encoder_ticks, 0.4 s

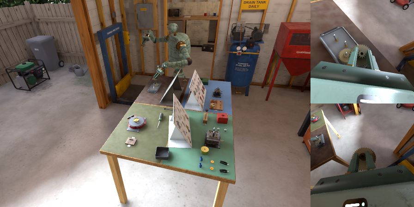R joints 65 58 -27 127 -132 91 -6, 499 -213 339, 67 48 -57, 58 -81 0, 21. L joints 9 72 -7 102 -145 51 17, 541 517 107, 76 10 -65, 12 -99 -1, 26. Torso joints 332. Base. Camera 1099 2574 1150, -21 -80 -56, -96 29 -5
2784,2704,1746,3492,547,3085,1980,21,2155,2871,1968,3210,399,2633,2243,26,332,0,0,2048

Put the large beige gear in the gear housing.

2783,2704,1746,3492,547,3085,1980,12,2277,2843,1905,3062,521,2610,2081,12,332,0,0,2048
